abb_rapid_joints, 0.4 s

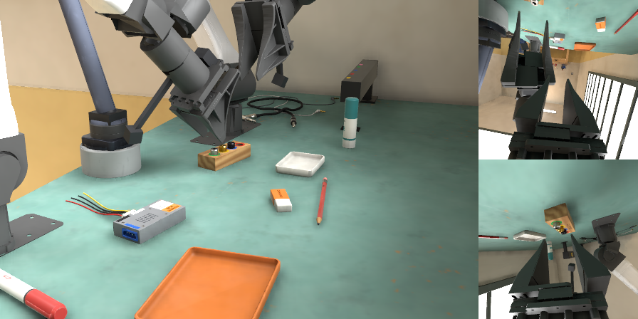R joints 79 1 126 8 95 5, 150 84 63, 23 66 -71, -95 32 0, 45. L joints 15 -38 136 51 28 -61, 205 123 163, 0 -91 -40, 100 -4 8, 30. Camera 612 -673 313, -45 84 -32, 88 47 0
T_ROB_R: MoveAbsJ [78.5,0.9,126.5,8.5,95.3,5.2], vmax, fine, tool0;
T_ROB_R: g_MoveTo 44.8;
T_ROB_L: MoveAbsJ [15.2,-37.7,136.5,50.9,27.9,-61.5], vmax, fine, tool0;
T_ROB_L: g_MoveTo 29.6;

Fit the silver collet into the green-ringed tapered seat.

T_ROB_R: MoveAbsJ [79.3,-6.9,124.0,17.8,95.9,5.8], vmax, fine, tool0;
T_ROB_L: g_MoveTo 29.0;
